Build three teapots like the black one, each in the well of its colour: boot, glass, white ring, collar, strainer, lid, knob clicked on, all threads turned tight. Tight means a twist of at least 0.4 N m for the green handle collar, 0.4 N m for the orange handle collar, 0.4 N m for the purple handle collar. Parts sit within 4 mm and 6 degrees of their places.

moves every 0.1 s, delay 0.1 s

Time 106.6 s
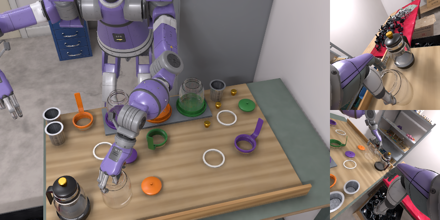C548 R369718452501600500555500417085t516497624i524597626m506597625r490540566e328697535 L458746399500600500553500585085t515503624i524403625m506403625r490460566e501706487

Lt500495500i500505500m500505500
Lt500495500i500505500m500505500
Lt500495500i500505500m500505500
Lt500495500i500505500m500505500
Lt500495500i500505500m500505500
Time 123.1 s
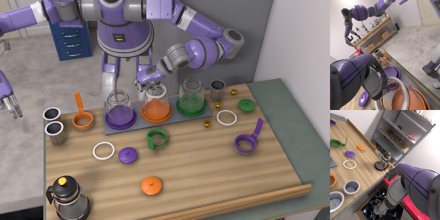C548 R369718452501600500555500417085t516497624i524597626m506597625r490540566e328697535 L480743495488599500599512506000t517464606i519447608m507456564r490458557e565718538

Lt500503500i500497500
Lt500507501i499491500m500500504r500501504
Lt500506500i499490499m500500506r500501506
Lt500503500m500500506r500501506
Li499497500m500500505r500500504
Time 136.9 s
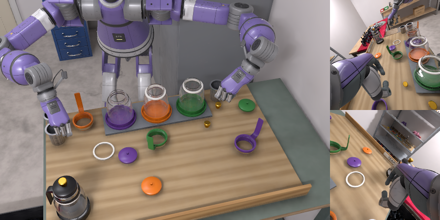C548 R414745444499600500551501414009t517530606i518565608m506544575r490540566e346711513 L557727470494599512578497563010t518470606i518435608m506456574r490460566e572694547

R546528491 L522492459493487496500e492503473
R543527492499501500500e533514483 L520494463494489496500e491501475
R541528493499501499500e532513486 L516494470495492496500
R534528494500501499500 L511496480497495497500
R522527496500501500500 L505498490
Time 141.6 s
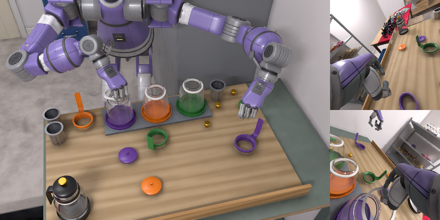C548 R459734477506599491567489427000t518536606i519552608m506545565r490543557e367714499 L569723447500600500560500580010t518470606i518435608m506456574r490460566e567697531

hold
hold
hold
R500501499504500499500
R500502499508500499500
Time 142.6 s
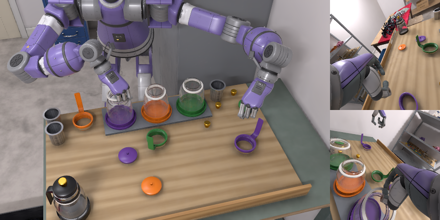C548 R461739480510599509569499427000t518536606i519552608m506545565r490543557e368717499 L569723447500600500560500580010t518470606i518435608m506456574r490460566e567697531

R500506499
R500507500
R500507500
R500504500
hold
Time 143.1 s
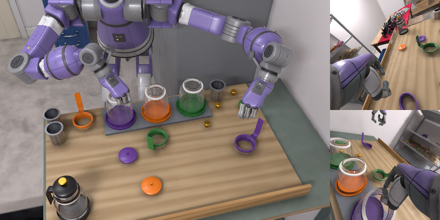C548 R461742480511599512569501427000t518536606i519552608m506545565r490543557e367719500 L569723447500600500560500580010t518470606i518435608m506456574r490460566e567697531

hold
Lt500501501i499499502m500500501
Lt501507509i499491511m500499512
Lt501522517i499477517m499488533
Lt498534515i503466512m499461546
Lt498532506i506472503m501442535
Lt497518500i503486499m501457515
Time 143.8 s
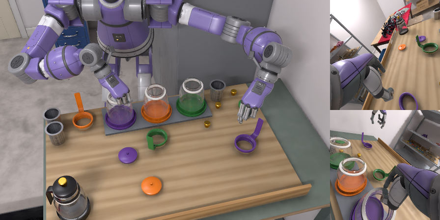C548 R461743480511599512569501427000t518536606i519552608m506545565r490543557e367719500 L569723447500600500560500580051t518493624i517409626m505443610r490460566e567697531

Lt498508499i504495499m501474502
Lt499503499
hold
hold
hold
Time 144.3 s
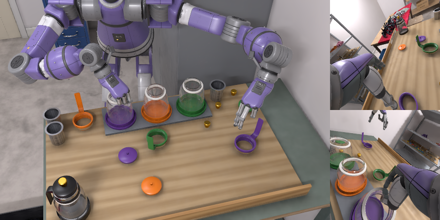C548 R461743480511599512569501427000t518536606i519552608m506545565r490543557e367719500 L569723447500600500560500580096t515512623i524395624m506394626r490460566e567697531

Rt500505497i500497499
hold
hold
hold
hold
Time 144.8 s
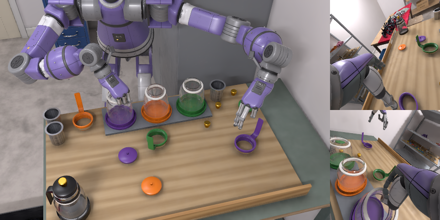C548 R461743480511599512569501427000t517537606i519553608m506545565r490543557e367719500 L569723447500600500560500580096t515512623i524395624m506394626r490460566e567697531

Rt501504498 Lt500497501i500502501m500503500
Rt500502499i500498499
Rt500499500i500501500 Lt500498501
hold
Rt500498500i500502500
Rt500495500i499507500m500500502r500499503
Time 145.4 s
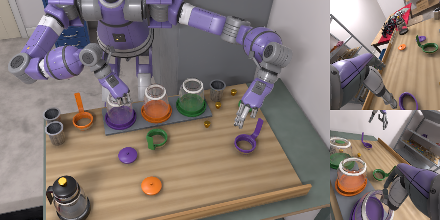C548 R461743480511599512569501427000t517536606i519554608m506545565r490543557e367719500 L569723447500600500560500580096t515510624i524396625m506397626r490460566e567697531

Rt500491501i499511500r500499505
Rt500494500m500498505r500498506
Rt500498500i499504499m500499507r500499505
Rr500499504
Rm500501504
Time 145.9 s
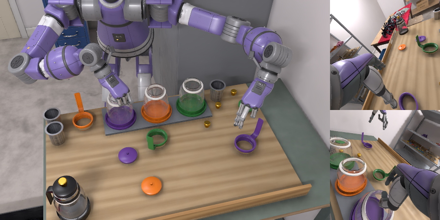C548 R461743480511599512569501427010t517529606i518564608m507543571r490541564e367719500 L569723447500600500560500580096t515510624i524397625m506397626r490460566e567697531

R499494500 L504506502500494500500
R497482499 L508516505500484500500
R485475496499501501500 L511523509500476500500
R470474491499502501500 L511525510500473500500
R458478487499502501500 L510525508500472500500
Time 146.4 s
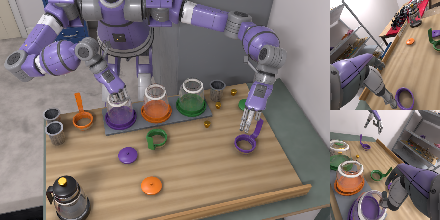C548 R456735479510599511568501427010t517529606i518564608m507544574r490540566e366715500 L573730449500600500537500593096t515510624i524397625m506397626r490460566e570698540

R452482485499502502500e465484518 L510527507500470500500
R450484485498503502500e464484522 L508528507500474501500
R451485485498503502500e468486523 L506527505500481501500
R451485485499503502500 L503520503500488500500
R451485484498503502500 L501509501
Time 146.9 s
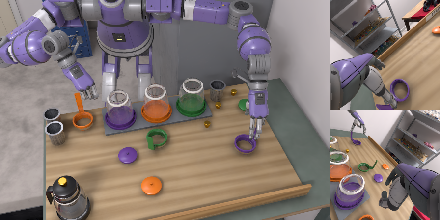C548 R429725471508599507564501423010t517529606i518564608m507544574r490540566e347707510 L577745453500600500492500600096t515510624i524397625m506397626r490460566e573694551

R451485485498503502500
R450485485498503503500
R451485485498503503500
R450485485498503503500
R449485485499503502500
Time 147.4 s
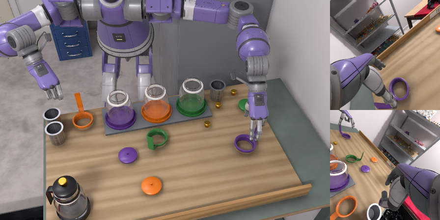C548 R402717462504600503560500420010t517529606i518564608m507544574r490540566e335702522 L577746453500600500490500600096t515510624i524397625m506397626r490460566e573694551

R451485485499503502500
R452485485498503502500e492490512
R454486485498502502500e494490509
R461488488499502502500
R469490491
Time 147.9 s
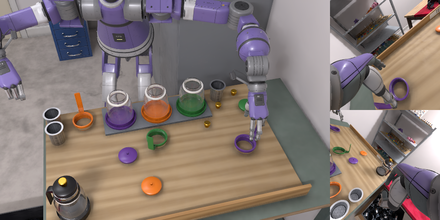C548 R376709454501600500556500417010t517529606i518564608m507544574r490540566e330697530 L577746453500600500490500600096t515510624i524397625m506397626r490460566e573694551

R481494494
R493498497
hold
hold
L500511500500499500500
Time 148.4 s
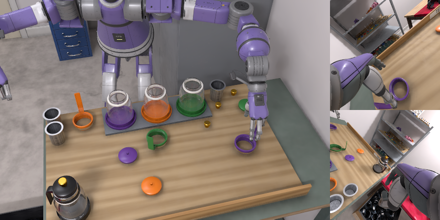C548 R369707452500600500555500417010t517529606i518564608m507544574r490540566e330696530 L577746453500600500490500600096t515510624i524397625m506397626r490460566e573694551

L500523500
L500534500
L500539500
L500539500
L500533500
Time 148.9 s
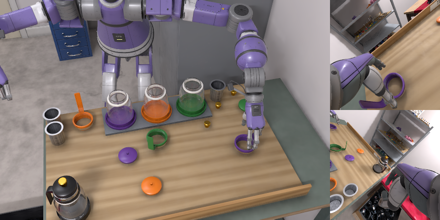C548 R369707452500600500555500417010t517529606i518564608m507544574r490540566e330696530 L577761453500600500490500599096t515510624i524397625m506397626r490460566e573697550

L500524500
L500516501
L500508500
hold
L500500500
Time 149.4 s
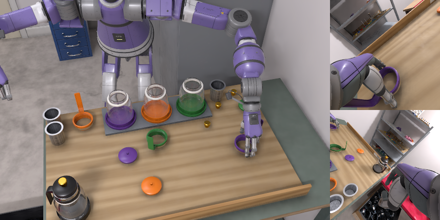C548 R369707452500600500555500417010t517529606i518564608m507544574r490540566e330696530 L577771453500600500490500599096t515510624i524397625m506397626r490460566e572701548

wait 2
Rt501497504i499504506m499500504
Rt501487514i498517515m499503521
Rt501473517i502530516m498524542
Rt498466511i504533508m498548543
Rt497473503i506521501m501549527
Ri505510499m502535507
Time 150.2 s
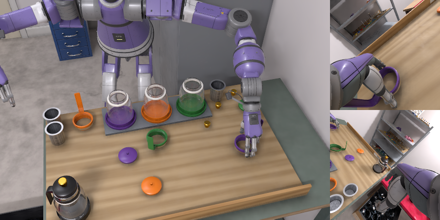C548 R369707452500600500555500417064t518502624i518596625m504567618r490540566e330696530 L577771453500600500490500599096t515510624i524397625m506397626r490460566e572701548

Rm502520500
Ri502501500
hold
Rt500502501i500497501m500498500 Lt500497501i500502501m500502500
Rt500504501 Lt500495501i500504501m500504500
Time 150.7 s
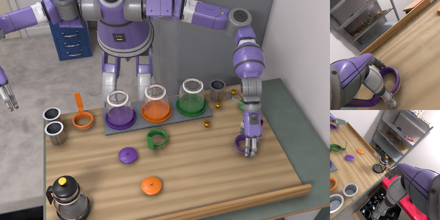C548 R369707452500600500555500417096t515488623i524606624m506606625r490540566e330696530 L577771453500600500490500599096t515510624i524397625m506397626r490460566e572701548

Rt500513503i500494502m500492501r500500498 Lt500495500i500504500m500504500
Rt500501500i500499500m500499500r500500501 Li500503500m500504500
Rr500500501 Lt500497500i500503500m500504500
Lt500495500i500504500m500504500
Lt500495500m500505500
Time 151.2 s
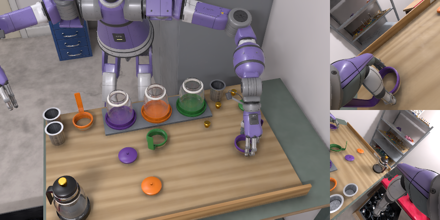C548 R369707452500600500555500417093t515493624i523599626m506602625r490540566e330696530 L577771453500600500490500599086t515503624i524402626m506403626r490460566e572701548

Lt500496500i500503500m500505500
Lt500501500i500498500m500505500
Lt500495501i500501500m500502500
Lt500482501i500507501m500506500r500499498
Lt501470499i499513501m500511499r500500497
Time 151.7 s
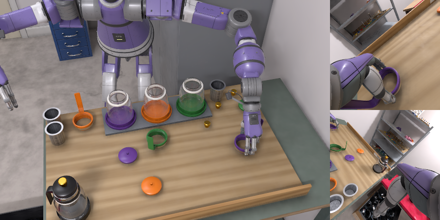C548 R369707452500600500555500417095t515491624i523599626m506603625r490540566e330696530 L577771453500600500490500599079t515500625i524404626m506408626r490460566e572701548

R502500500 L500498500t501469498i499514501m500515499r500500497
R510499500498499498500 L499489500501499500500m500515498r500500497
R521497501497498495500 L496478500502498501500r500500497
R532495501496496491500 L484470498507496504500r500500497
R540494501495495488500 L471468497513492507500i499514501r500500497
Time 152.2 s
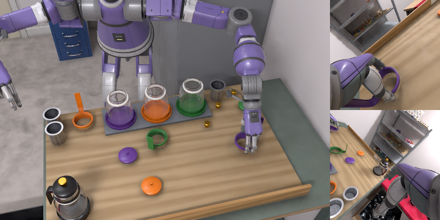C548 R374706452504600498556496418095t515491624i523599626m506603625r490540566e330696530 L576766453499600501488498599075t515497625i524406626m506407625r490460561e572700549

R544494501494494485500 L461471496518490509500e493505475
R545495501494492483500e502510498 L457475497520488511500r500499498e489508466
R546495501494492482500 L456476496521487513500
R545494500493492481500 L458479497520487515500
R544495500494492480500 L459480497519487516500r500499499
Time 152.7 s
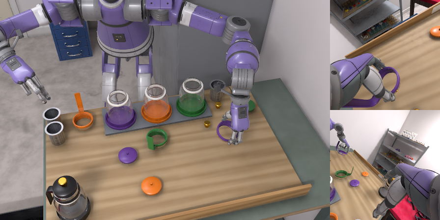C548 R399702453532594490562471427095t515491624i523599626m506603625r490540566e332702527 L556751453478593530473464589075t515497625i524406626m506407625r490459557e568703534

R545495500495491479500 L460481498519487517500
R545495500496491480500 L462482498518487518500
R546495500496492480500 L462483499518486520500r499499499
R545495500497493481500 L464484499516487520500
R546496500498493482500e525525484 L464484499515487521500
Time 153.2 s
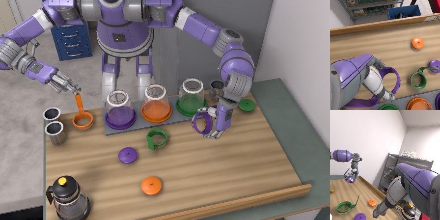C548 R425699452566575489556442440095t515491624i523599626m506603625r490540566e339714521 L533740452440565548472427563075t515497625i524406626m506407625r490458556e558705519

R546498499498493483500e528524484 L463484500514486522500
R543501499498494486500 L463484501513486522500
R534505500499496489500 L463484502511486523500
R525506500500497492500 L461484502510486524500e504513510
R512504500 L461483502509487523500
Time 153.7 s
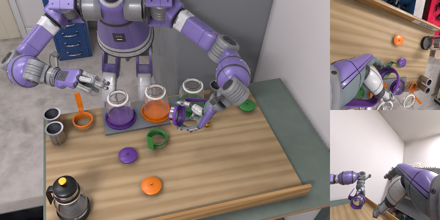C548 R449698452585553496544427448095t515491624i523599626m506603625r490540566e354727514 L511729452411522540494407537075t515497625i524406626m506407625r489457556e555710517

L459483501508487524500
L456482502506486525500
L454481502505486524500
L454481502504487523500
L455482501502489521500
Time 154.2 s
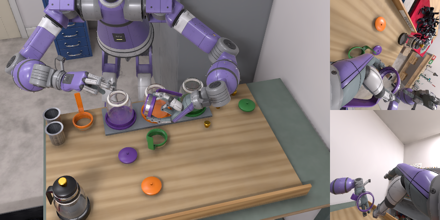C548 R452699452586550497542425449095t515491624i523599626m506603625r490540566e357729513 L488717452405475516528408526075t515497625i524406626m506407625r489457556e557720524

L463485501501491516500e495515505
L472489501501493511500
L486494501500496506500t502471498
R501500500 L495498500
hold
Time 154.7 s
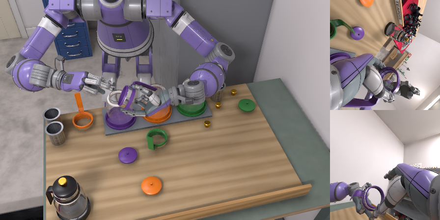C548 R452699452586550497542425449095t515491624i523599626m506603625r490540566e357729513 L471709452413450502548417529075t515497625i524406626m506407625r489457556e555727527

hold
R509506500500500499500
R519512500
R523515500500500499500
R522513500
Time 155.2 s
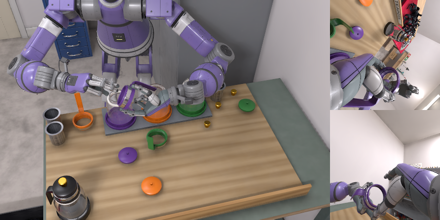C548 R456701452587550497541425449095t515491624i523599626m506603625r490540566e359731512 L470709452413450502548418530075t515497625i524406626m506407625r489457556e554728527

R518511500
R512507500
R507504500
R502501500
hold
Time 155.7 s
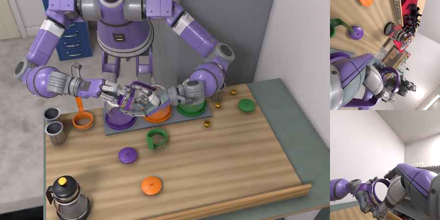C548 R464706452587549497541425449095t515491624i523599626m506603625r490540566e364734511 L470709452413450502548418530075t515497625i524406626m506407625r489457556e554728527

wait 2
Rt500506501i500503499m500497500
Rt500508501i500501499m500494500
hold
Rt500505500m500494500
Rt500504499i501503498m500495500
